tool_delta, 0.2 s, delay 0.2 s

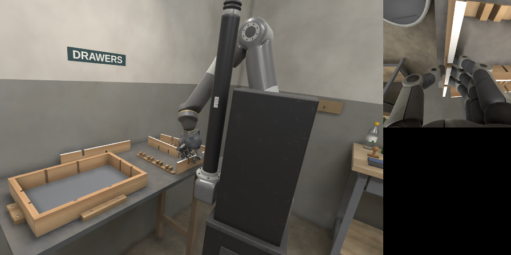R 49 437 967, 16 92 35, -80 -8 59, 3, tips 0 -15 175, 30 12 177, 0 11 177, -30 11 177. Base. Camera 499, 3 27 96, 99 -10 0

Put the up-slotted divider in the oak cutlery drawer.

R490513423495500492497t500519490i500491496m500490496r500491496 B500500500
